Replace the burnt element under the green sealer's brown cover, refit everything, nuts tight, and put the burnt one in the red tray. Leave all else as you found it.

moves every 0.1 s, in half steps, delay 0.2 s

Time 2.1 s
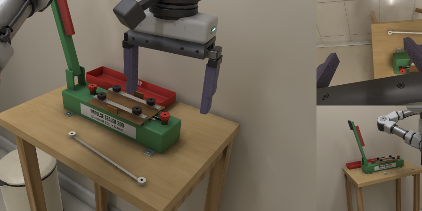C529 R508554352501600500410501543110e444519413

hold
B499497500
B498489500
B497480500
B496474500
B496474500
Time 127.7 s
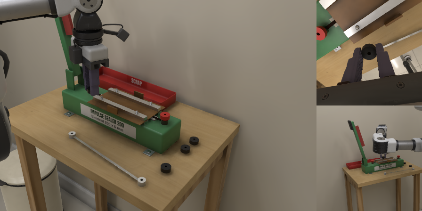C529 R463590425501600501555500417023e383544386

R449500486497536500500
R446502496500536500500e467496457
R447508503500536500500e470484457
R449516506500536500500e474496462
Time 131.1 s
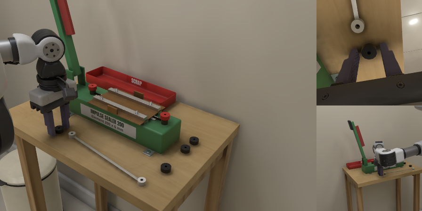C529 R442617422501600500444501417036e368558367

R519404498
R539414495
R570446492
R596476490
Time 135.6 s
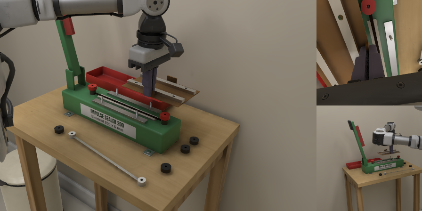C529 R503590426500600500443500418003e415538405

R585524519
R569548515e564532512
R540568510
R514578505
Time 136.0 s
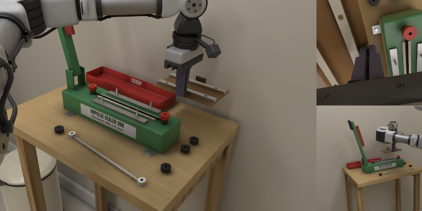C529 R524592430500600500443500418003e435539410

R500572500
R499562498
R500550500
R500540500
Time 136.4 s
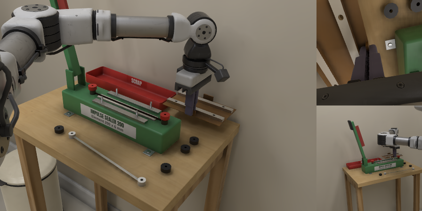C529 R529606431501600500443500418003e440548411

R500528500
R499518498
hold
hold
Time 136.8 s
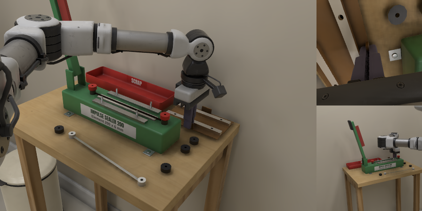C529 R529617431501600500443501418003e440552411

hold
R500502500500500500510
R500502500500500500506
hold
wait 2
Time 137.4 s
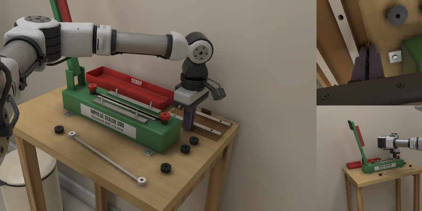C529 R529618431501600501443501418003e440553411

hold
hold
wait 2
R500490500500504500500
R500480500500510500528
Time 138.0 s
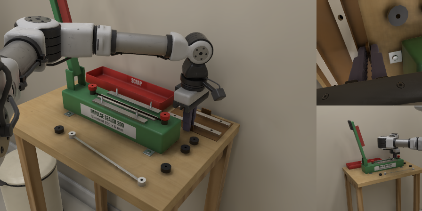C529 R529618431501600501443501418008e440553411

R498466501500522500500
R500454500500532500500
R500440500500536500500
R500432500500538500500
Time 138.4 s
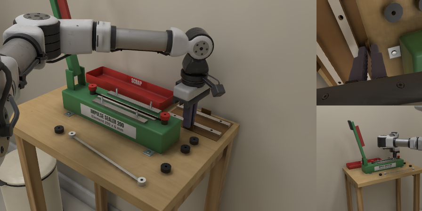C529 R529614431501600501436501423008e440551411

R495430496500538500500
R489432488498538501500
R475446474498536501500
R461466462500536500500
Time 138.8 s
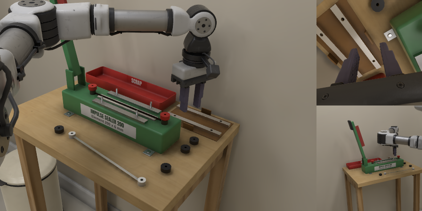C529 R529600431501600501417502444036e439543411

R455484457500536500500
R456494455500536500500
R463500461500538500500e460512493
R467502467498538501500
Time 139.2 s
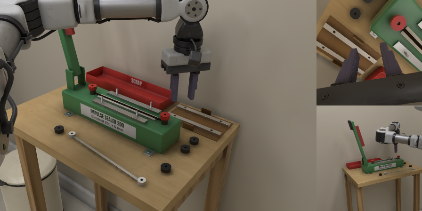C529 R521591424501600501405501470036e431539409

R472502473498536501500
R479502479500536500500
R486502485500538500500
R491504492498534501500
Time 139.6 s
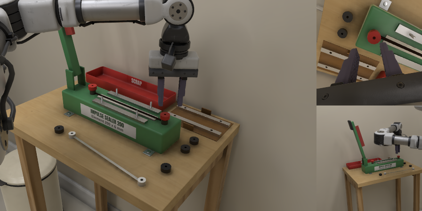C529 R514592417501600501400501494036e422541408

R496502495498520501500
hold
R500500500
R501500502500500500500
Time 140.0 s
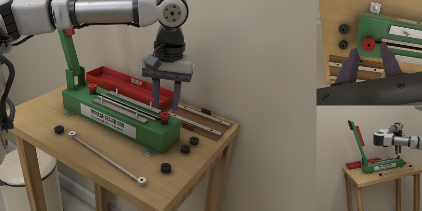C529 R511592414501600500402501521036e420542407

hold
R500502500
R500510500
R500520500
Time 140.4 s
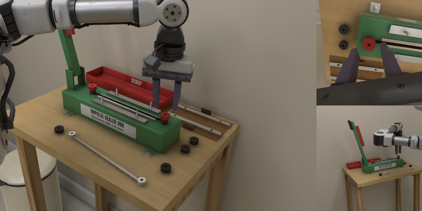C529 R511592414501600500402501521036e420542408

R502528499
R502530499
R500524500
R500516500
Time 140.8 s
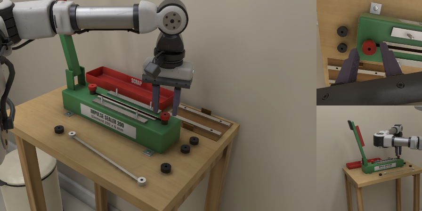C529 R511597414501600500402501521036e420544408

hold
hold
R500500500500500500464
hold
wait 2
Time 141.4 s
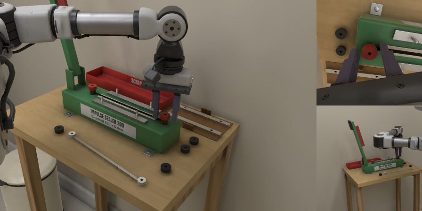C529 R511600414501600500402501521036e420546408

hold
hold
R500500500502498499500
R500500500502486499500
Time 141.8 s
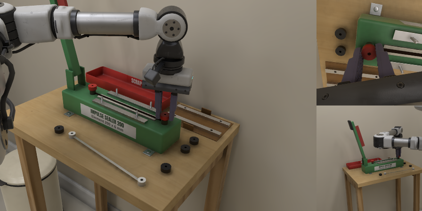C529 R511600414501600500402501521022e420546408

R500500500500470500500
R500500500500438500500
R500500500500410500500
R500500500500398500500
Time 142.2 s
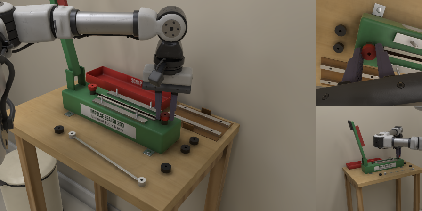C529 R511600414501600501400501504022e420546408

R500500500500396500500
R500500500500394500500
R500500500500394500500e500500500
R501500502500396500500
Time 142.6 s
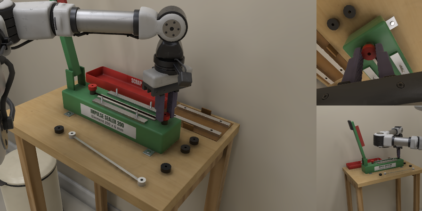C529 R511600414501600501425501434022e420544408

R501500502500396500500
R501500502500396500500
R501500502500396500500
R501500502502394499500
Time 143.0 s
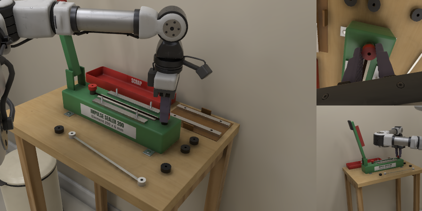C529 R511600414500600500494500400022e420543407

R501500502502394499500
R501500502500396500500
R501500502502396499500
R501500502502394499500
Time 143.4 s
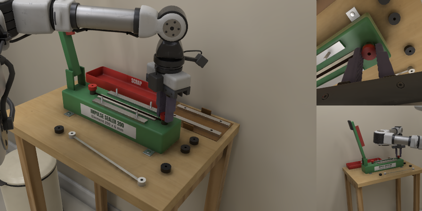C529 R511600414501600500567500426022e420540407

R501500502500394500500e502492499
R501500502500396500500
R501500502500396500500
R501500502500396500500
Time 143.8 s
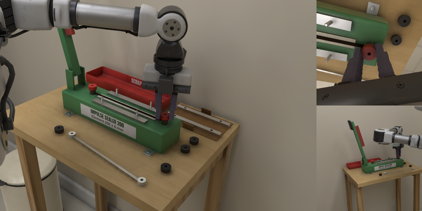C529 R511600414501600500600499495022e420537407

R501500502500396500500
R501500502500396500500e500484497
R501500502500402500500
R501500502500438500500
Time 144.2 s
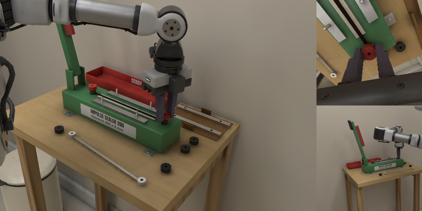C529 R511600414501600500574499567022e420534406

hold
hold
hold
R501500502500500500510
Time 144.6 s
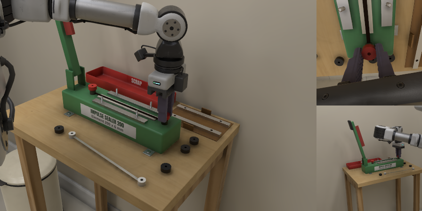C529 R511600414501600500544499590022e421531406

R501500502500500500509
hold
hold
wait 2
R499500498500526500500
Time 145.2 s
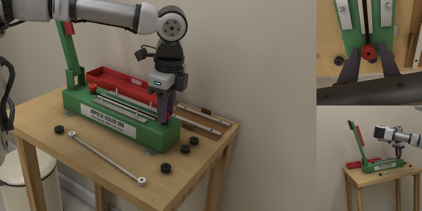C529 R512600414501600500544499590032e421531406

R499500498500570500500
R500500500501600502500e498520504
R500500500500610500500
R500500500500610500500
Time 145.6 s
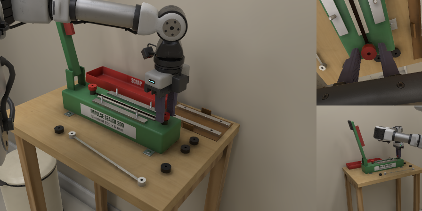C529 R511600414501600500572499570031e420532406

R498500501500610500500
R500500500500610500500
R500500500500610500500
R500500500500612500500
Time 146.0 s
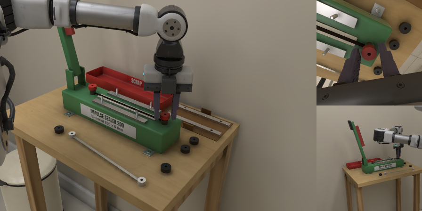C529 R511599414501600500600499494031e420536407

R500500500500612500500e500520503
R500500500500610500500
R500500500500610500500
R500500500500610500500
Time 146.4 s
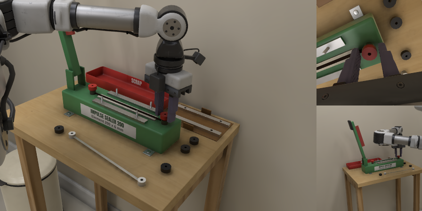C529 R511599414501600500570500429031e420540407

R500500500500610500500
R500500500500610500500
R500500500500612500500
R500500500500612500500
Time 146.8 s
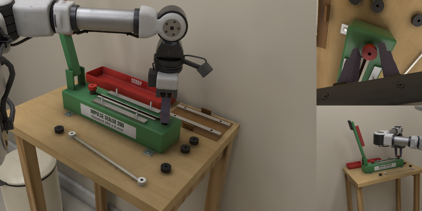C529 R511599414501600500484500401031e420542407

R500500500500610500500e501516502
R500500500500610500500
R500502500500610500500
R500500500501610502500
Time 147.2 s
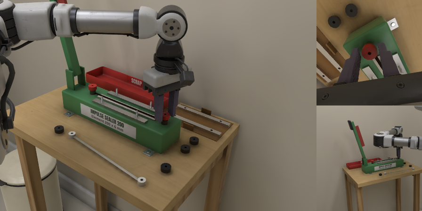C529 R511599414501600501422501437031e420544408

R500500500501610502500
R500500500500610500500
R500500500500610500500e500510500
R500500500500612500500
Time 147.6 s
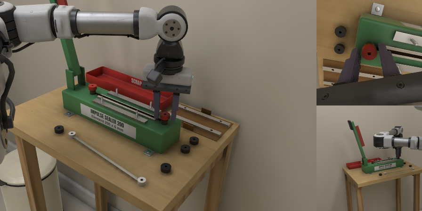C529 R511600414501600501403501526031e420545408

R502500499500612500500
R500500500500586500500
R499500498500540500500
R500500500500510500500
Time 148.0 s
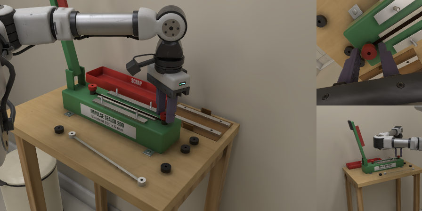C529 R511600414502600501452500588031e420547408

R500500500
R500500500500500500469
hold
hold
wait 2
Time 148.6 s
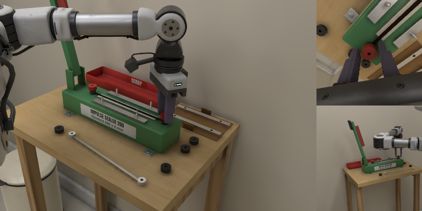C529 R511599414502600501462500592031e420547408

hold
R500500500500474500500
R500500500500430500500
R500500500500400500500e503498500
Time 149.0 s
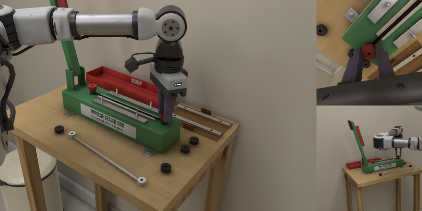C529 R511599414502600501462500592023e420547408

R500500500500392500500
R500500500500390500500
R500500500500388500500
R500500500500388500500
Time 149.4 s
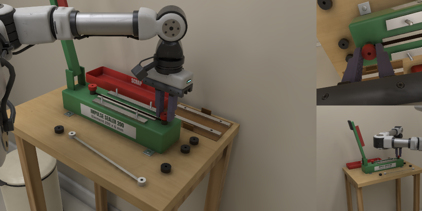C529 R511599414501600501413500550023e420546408

R500500500500390500500e500496500
R500500500499390498500
R500500500499390498500
R500500500500390500500
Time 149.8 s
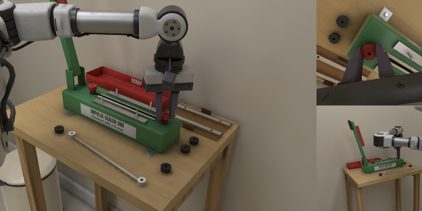C529 R511599414500600501405501469023e420545408

R500500500500388500500
R500500500500388500500e500496500
R500500500500390500500
R500500500500390500500
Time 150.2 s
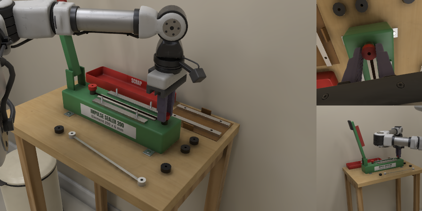C529 R511599414501600500459500409023e420542407

R500500500500390500500
R500500500500390500500
R500500500500388500500
R500500500500388500500
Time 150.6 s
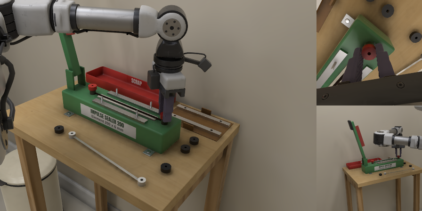C529 R511599414501600500540500408023e420541407

R500500500500390500500e502492499
R500500500500390500500
R500500500500390500500
R500500500500390500500
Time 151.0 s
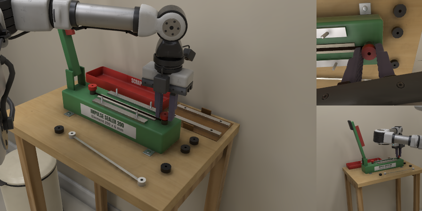C529 R511599414501600500595499468023e420538407

R500500500500388500500
R500500500500388500500
R500500500500390500500e503486498
R500500500500414500500
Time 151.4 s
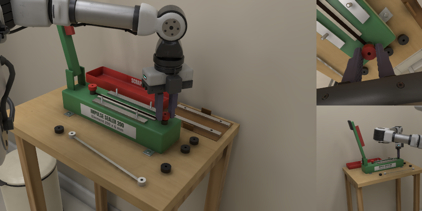C529 R511599414501600500592499539023e420534406

R500500500500458500500
hold
hold
R500500500500500500510
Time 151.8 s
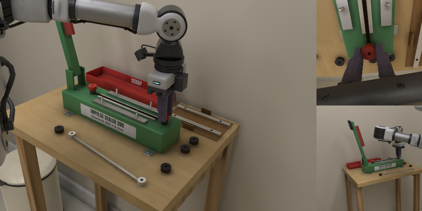C529 R511599414502600500544499590023e420532406

R500500500500500500509
hold
hold
R500500500500508500500
R500500500500548500500
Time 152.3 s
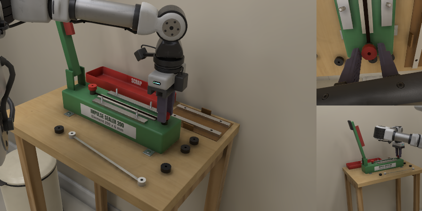C529 R511599414501600500544499590029e420532406

R500500500500588500500
R500500500500606500500
R500500500500610500500
R500500500501610502500e501522504
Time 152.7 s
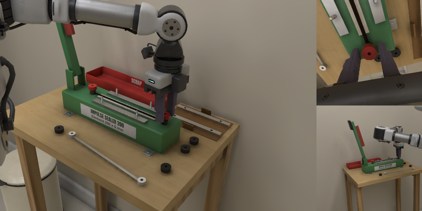C529 R511599414501600500572499570032e420533406

R500500500501610502500
R500500500500612500500
R501500502500612500500
R500500500500610500500
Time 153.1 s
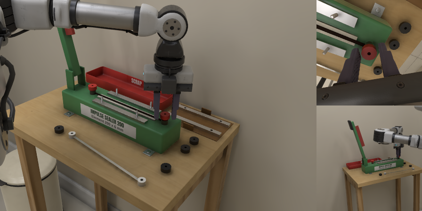C529 R511599414501600500600499494032e420537407

R500500500500610500500
R500500500500610500500
R500500500500610500500
R500500500500610500500e501516502
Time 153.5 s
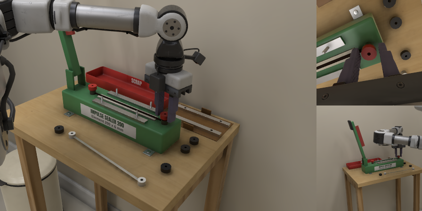C529 R511599414501600500562500422032e420540407

R500500500500610500500
R500500500500610500500
R500500500501612502500
R500500500501612502500
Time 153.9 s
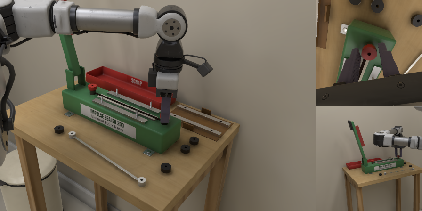C529 R511599414501600500484501401032e420543407

R500500500498610501500
R500500500498610501500
R500502500500610500500e498518501
R500502500500610500500
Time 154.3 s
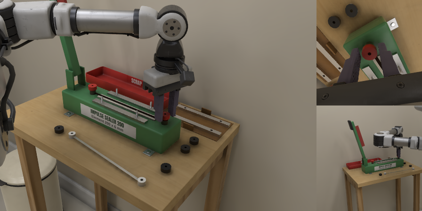C529 R511599414501600501416501446032e420544408

R500500500500610500500
R500500500500610500500
R500500500500612500500
R500500500500612500500
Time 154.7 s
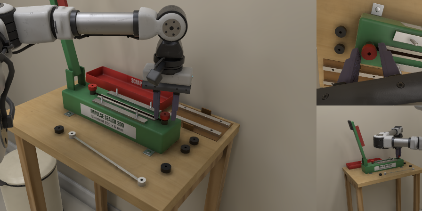C529 R511599414501600501403501526032e420546408

R500500500500602500500e500508500
R500500500500564500500
hold
hold
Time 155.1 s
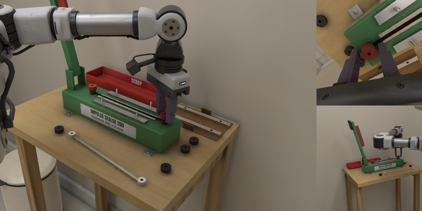C529 R511599414501600500452500588032e420547408

R500500500501500502469
hold
R500500500500500500500
hold
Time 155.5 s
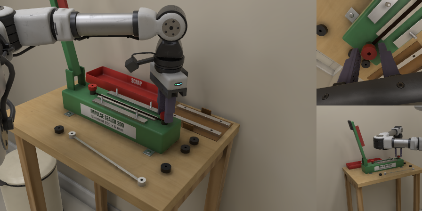C529 R511599414501600500461500592032e420548408

hold
hold
R500500500500492500500
R500500500500454500500
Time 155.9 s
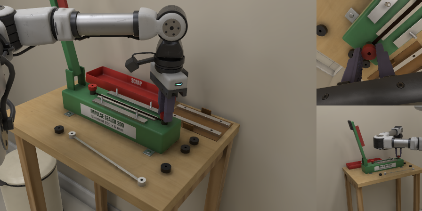C529 R511599414501600501462500592023e420548408

R500500500500412500500
R500500500500392500500
R500500500500390500500e500500500
R500500500500390500500
